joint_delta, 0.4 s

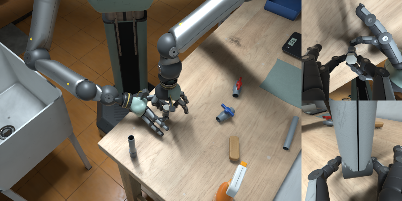R joints 37 25 -56 95 -42 -2 127, 507 139 52, 12 91 -39, 99 -11 4, 46, tips 0 -32 145, 23 95 135, 0 31 146, -23 95 135. L joints 110 27 -122 106 -64 11 -105, 508 143 78, 0 0 -100, -3 -100 0, 20, tips 0 19 144, 23 -76 145, 0 -19 146, -23 -83 143. Torso joints 778. Camera 1068 32 940, -57 5 -82, 9 100 0

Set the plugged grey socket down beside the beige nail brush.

R497515508514494505506499t500499500i500507494m500499500r500507494 L500500500500500500500485t500488496i500499500m500520492r500506502
